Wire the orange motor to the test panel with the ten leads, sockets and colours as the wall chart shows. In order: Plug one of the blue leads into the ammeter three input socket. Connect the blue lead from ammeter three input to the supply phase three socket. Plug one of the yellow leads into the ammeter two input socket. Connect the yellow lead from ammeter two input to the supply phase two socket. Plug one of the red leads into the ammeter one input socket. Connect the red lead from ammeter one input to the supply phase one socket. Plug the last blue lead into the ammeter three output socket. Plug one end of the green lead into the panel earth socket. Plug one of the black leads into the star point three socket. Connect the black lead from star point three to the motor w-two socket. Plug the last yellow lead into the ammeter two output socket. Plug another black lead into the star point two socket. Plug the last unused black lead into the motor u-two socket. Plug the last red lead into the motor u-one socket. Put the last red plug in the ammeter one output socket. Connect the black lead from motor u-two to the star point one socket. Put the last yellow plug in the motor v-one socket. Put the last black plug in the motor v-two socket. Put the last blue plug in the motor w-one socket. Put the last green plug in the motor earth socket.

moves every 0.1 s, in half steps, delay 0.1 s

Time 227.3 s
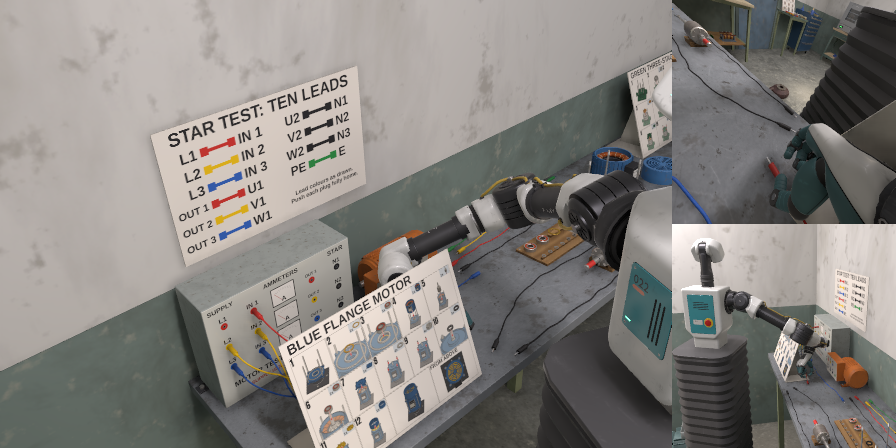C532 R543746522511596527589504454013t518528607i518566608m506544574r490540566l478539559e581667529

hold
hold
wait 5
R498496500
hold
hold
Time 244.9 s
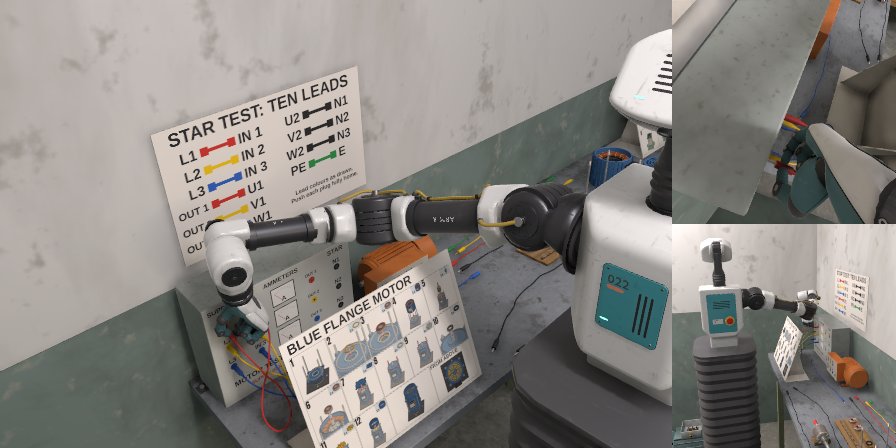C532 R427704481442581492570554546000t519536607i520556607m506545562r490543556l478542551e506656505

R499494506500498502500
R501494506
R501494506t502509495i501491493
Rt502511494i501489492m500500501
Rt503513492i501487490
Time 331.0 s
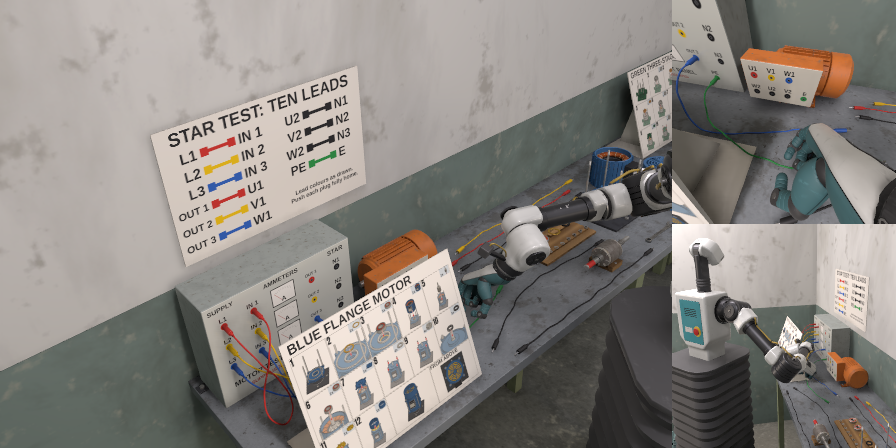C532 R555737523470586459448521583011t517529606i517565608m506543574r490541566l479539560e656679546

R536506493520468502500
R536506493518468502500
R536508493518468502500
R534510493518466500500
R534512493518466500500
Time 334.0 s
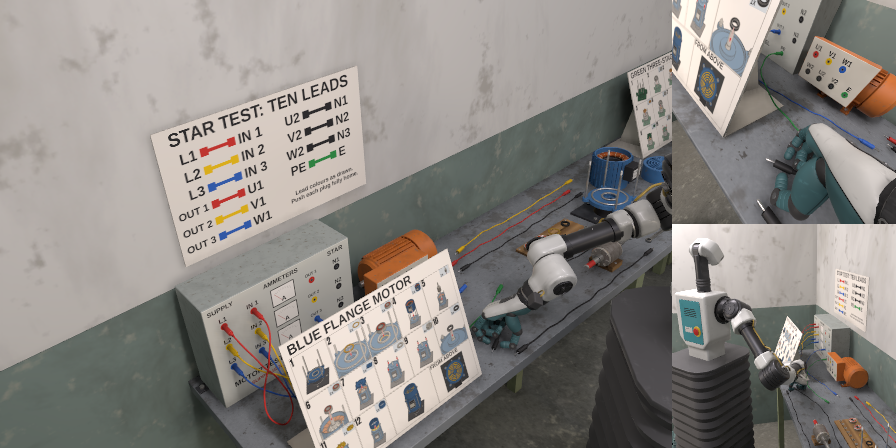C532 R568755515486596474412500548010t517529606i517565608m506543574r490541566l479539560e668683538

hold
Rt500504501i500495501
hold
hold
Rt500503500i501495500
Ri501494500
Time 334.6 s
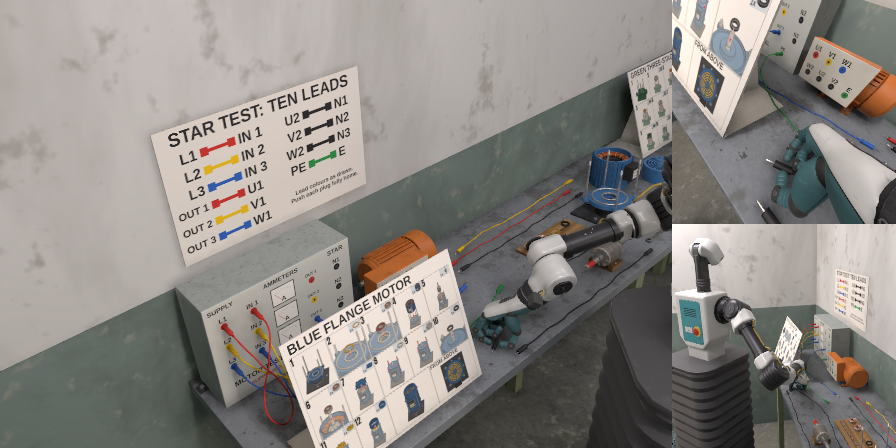C532 R568755515486596474412500548005t517532607i518561608m506543574r490541566l479539560e668683538

Rt500502500
Rt500502500i500495500
Rt500502498i500497498
Rt501510494i502490493m500500497r500500498l500500498
Rt502517489i504484488r500500497
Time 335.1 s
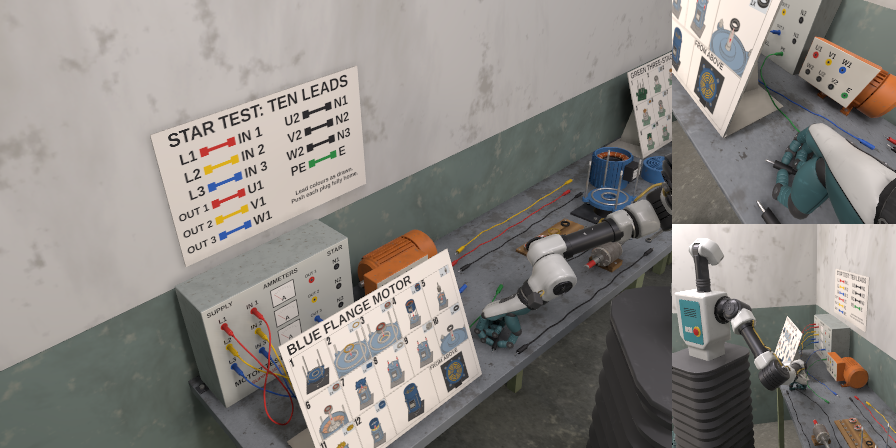C532 R568755515486596474412500548000t517534606i519556608m506543574r490541566l479539560e668683538

Rm500500497l501500497
Rt502513494i503487493m500500497r500500497l501501497
Rt501508497i502492496m500500497r500500497
Rm500500497l500500498
Rt501510495i502490495m500500497r500500497l500500498
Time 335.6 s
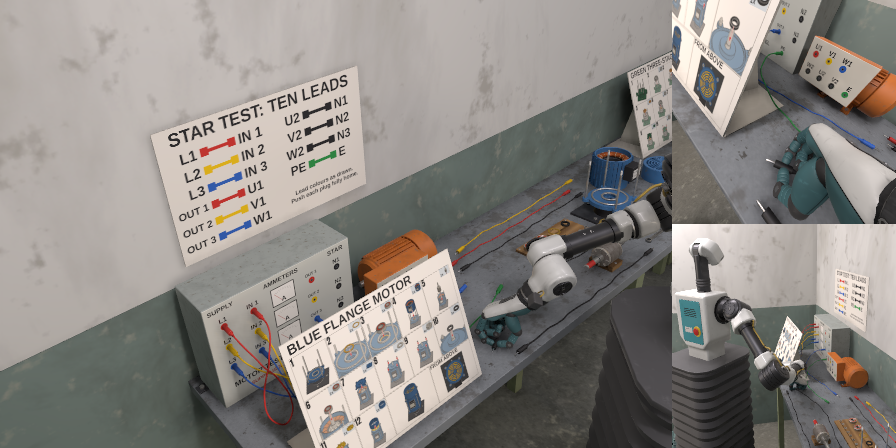C532 R568755515486596474412500548000t518536605i519555607m506543569r490541562l479540556e668683538

Rt501512494i501488493m500500497l500500498
Rt502514492i501486491m500500497r500501497l500501498
Rt502516491i501484490m500500497l500501498
R498496498t503519489i503482488m500501498r500501498
R498490500t503517490i504484489m500501498l500501498
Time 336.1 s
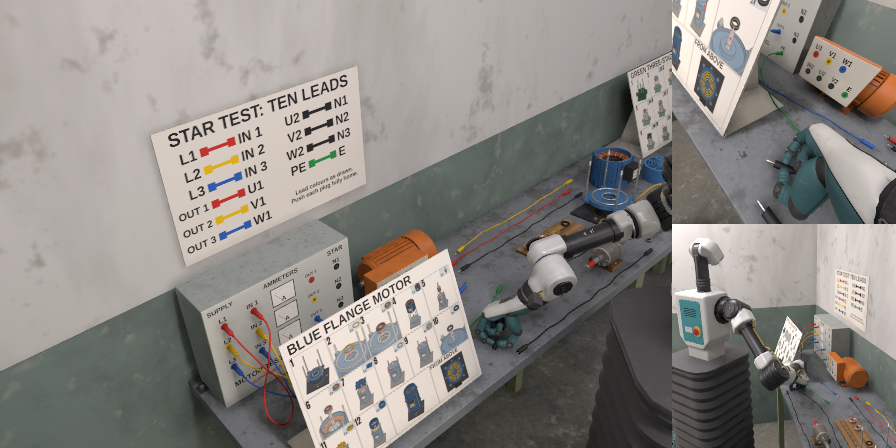C532 R568755515486596474412500548000t517536605i519554607m506543565r490541558l479540553e668683538

R498480500i503485490r499501498
R498468500498502500500t502512494i502489493m500501498
R495460505496510497500t501508496i501492495l500501499
R491460513493522496500i501492495r500502499
R488464520491530496500
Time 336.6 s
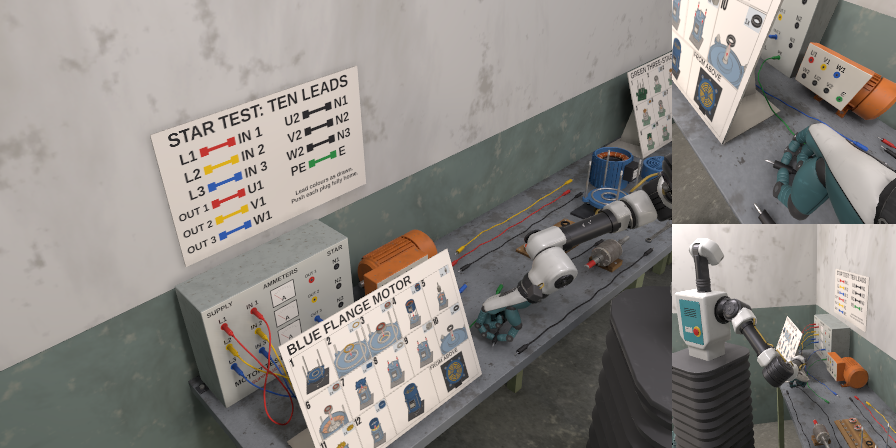C532 R568750516486595473414502550000t518535606i519554608m506545562r490542556l478542551e666678543

R487474522491534496500
R487478524491536496500
R487480524489538496500
R489478524491538496500
R489480522490538498500
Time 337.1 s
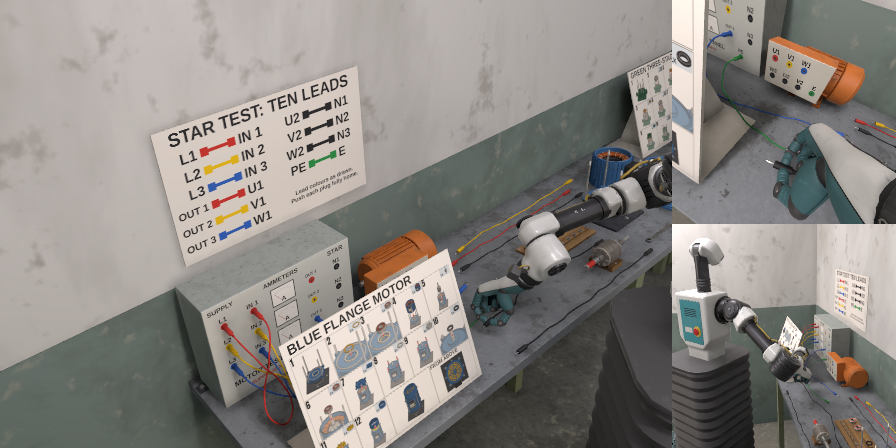C532 R564743522480593470433510574000t518535606i519555608m506545562r490544555l478542550e662674548

R489478522492538498500
R489480522492538498500
R491480523492538498500
R491480523490538498500
R491478523490538498500
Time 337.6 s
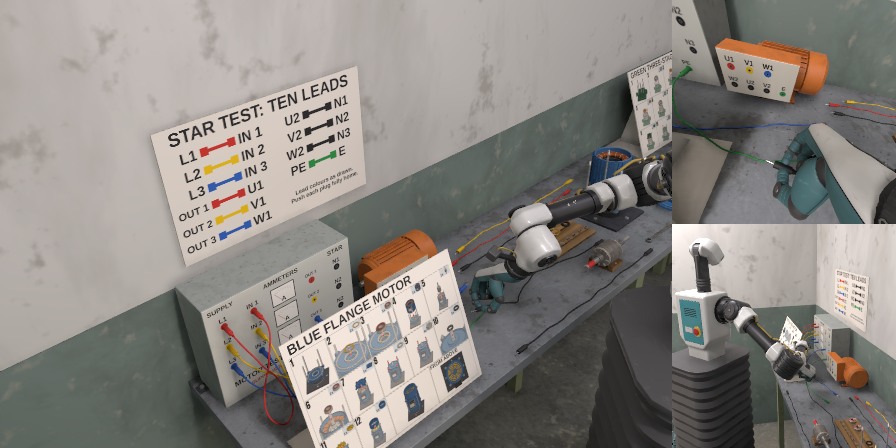C532 R562738528471591470462517591000t518535606i519555608m506545562r490544555l478542550e658673549

R491480523490538500500
R492480521492536500500
R492478521492536500500
R492478521490538498500
R492480521490538498500
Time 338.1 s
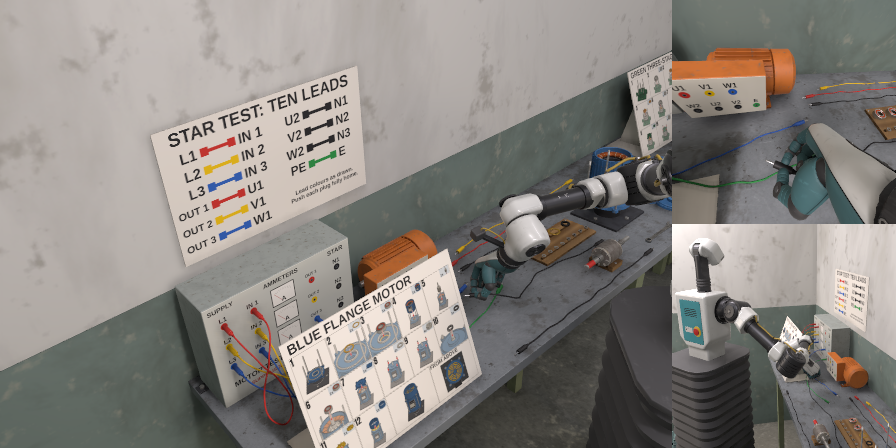C532 R560733535462589474494526596000t518535606i519555608m506545562r490544555l478542550e654673550

R492480521490538500500
R492478519490538500500
R494478521490536500500
R494480519490536500500
R492480519490538500500
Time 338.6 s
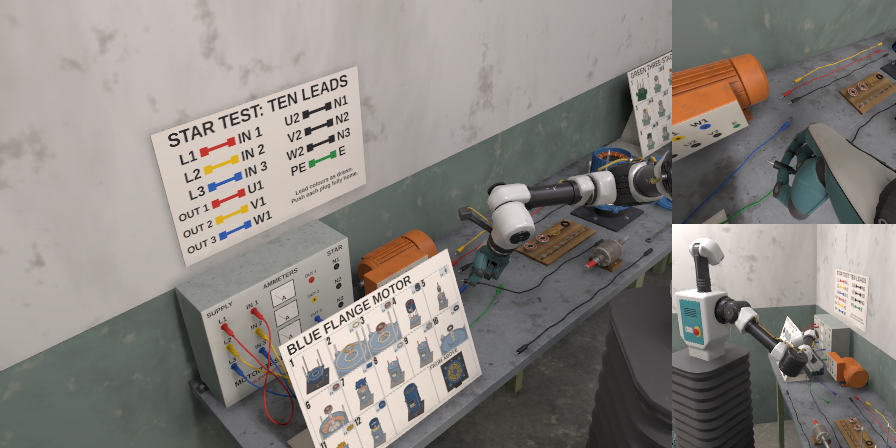C532 R558728541454586480527535590000t518535606i519555608m506545562r490544555l478542550e649674550

R492480519488538500500
R492478519488536500500
R492478521489536502500
R492478519489538502500
R492478519487538502500
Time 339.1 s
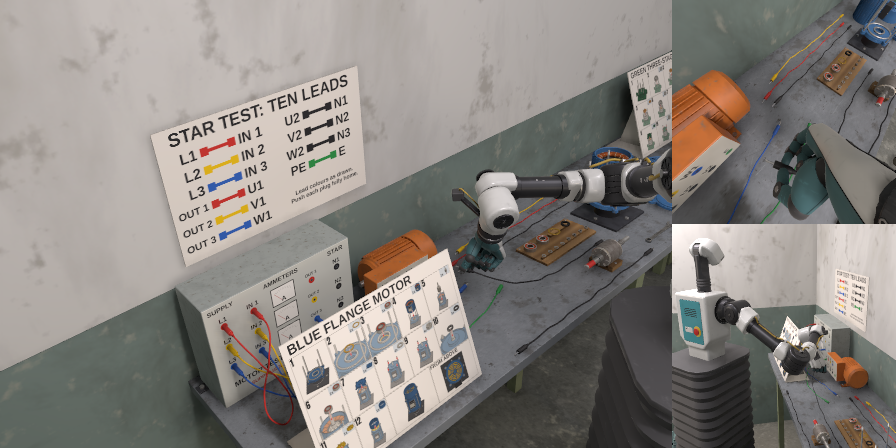C532 R555723547448584487554544572000t518535606i519555608m506545562r490544555l478542550e643674550

R492478517487536502500
R492480517487536502500
R492480517487534502500
R493482513489528502500
R496486507494518501500
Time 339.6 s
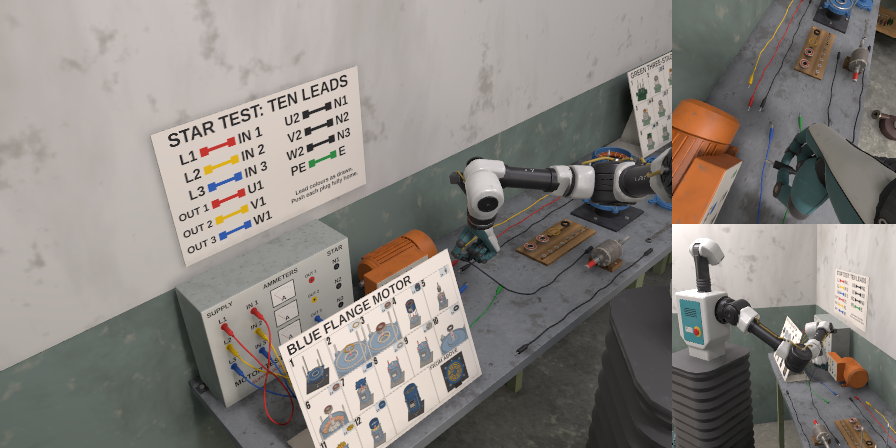C532 R553718552444583496573552545000t518535606i519555608m506545562r490544555l478542550e638674551

R500492502498508500500
R500498498500502500500
hold
hold
hold
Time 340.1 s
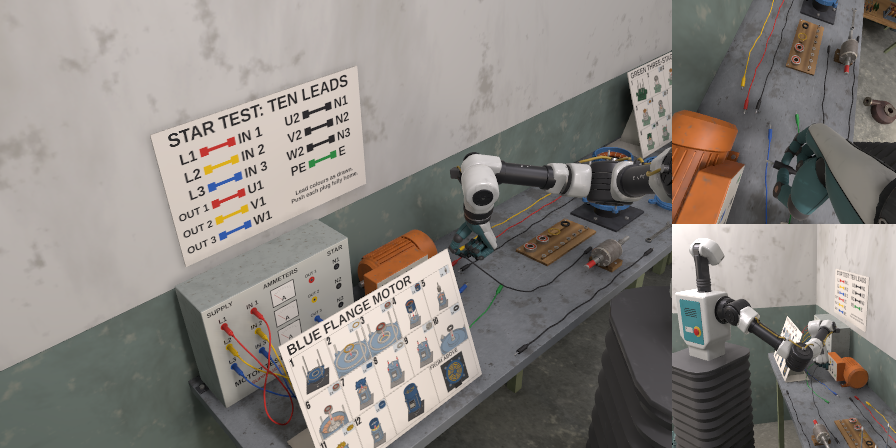C532 R553717554443582498576553537000t518535606i519555608m506545562r490544555l478542550e637673551

hold
B502501502
B510505509
B520511519
B530516529
B537520536
B541522539
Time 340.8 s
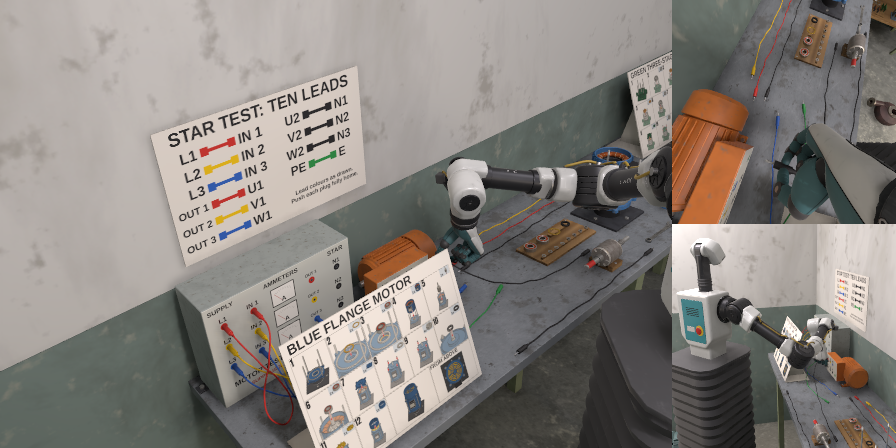C532 R540717547443582495574554541000t518535606i519555608m506545562r490544555l478542550e622674547

B542523541
B540522539
B536520535
B528515527
B519510519
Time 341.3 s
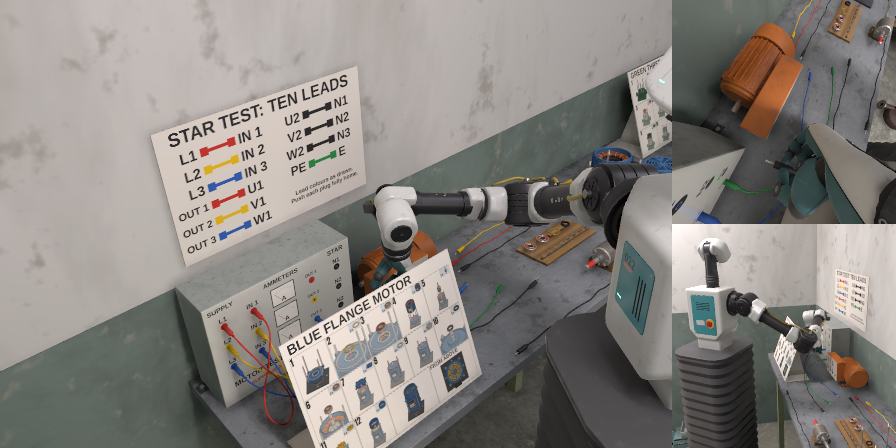C532 R501717521445583487568553551000t518535606i519555608m506545562r490544555l478542550e585673535

B508504509
hold
hold
hold
R495496493
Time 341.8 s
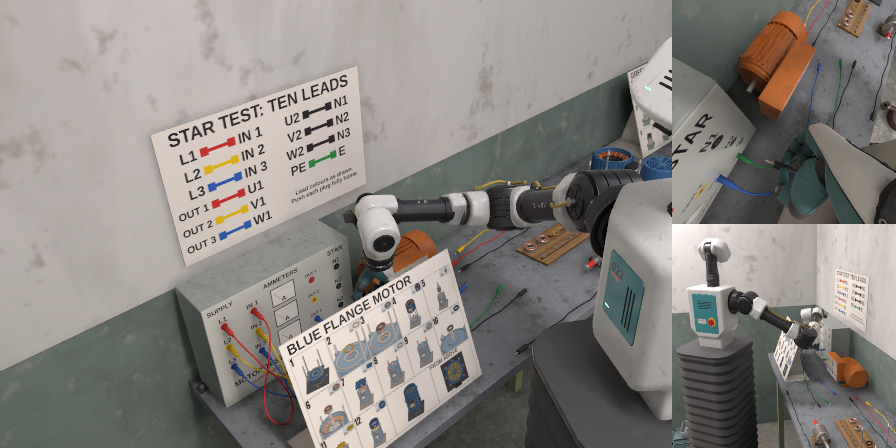C532 R494717515445582485565553554000t518535606i519555608m506545562r490544555l478542550e577672532

hold
hold
hold
hold
hold
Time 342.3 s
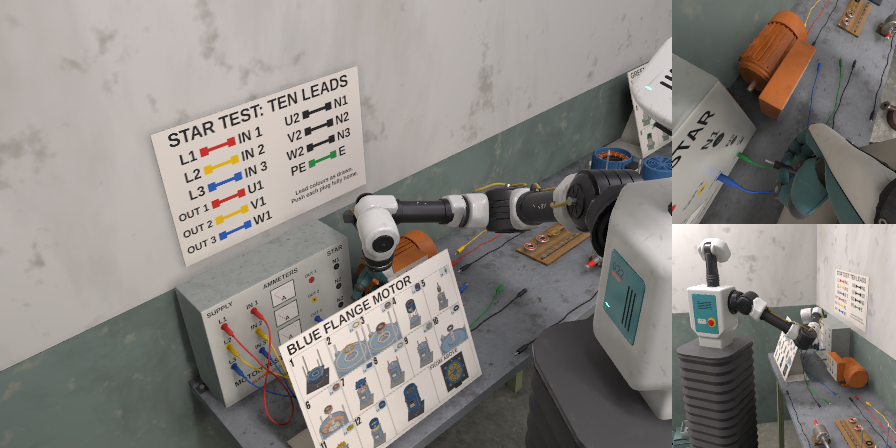C532 R493717515445582485565553554000t518535606i519555608m506545562r490544555l478542550e576673531

hold
hold
R487506514502502500500
R476514530502506502500
R473522531502508502500
